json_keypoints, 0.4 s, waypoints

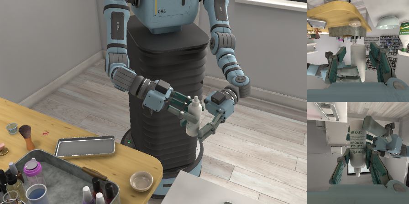R 600 -109 192, 54 77 -34, -82 58 0, 37. L 598 -105 136, 38 -89 -25, 92 39 0, 66. Camera 1219 -423 721, -78 24 -58, 29 96 0
{"right": {"points": [534.8, -201.3, 233.4, 623.1, -125.8, 192.0, 576.2, -92.7, 192.1]}, "left": {"points": [552.8, 1.9, 165.8, 637.4, -88.5, 135.7, 558.6, -121.8, 136.1]}}

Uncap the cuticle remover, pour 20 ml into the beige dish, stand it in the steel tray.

{"right": {"points": [534.7, -201.3, 233.7, 618.2, -122.3, 192.4, 580.8, -96.0, 192.5]}, "left": {"points": [553.9, -1.1, 165.8, 638.8, -91.0, 135.0, 560.2, -124.6, 135.2]}}
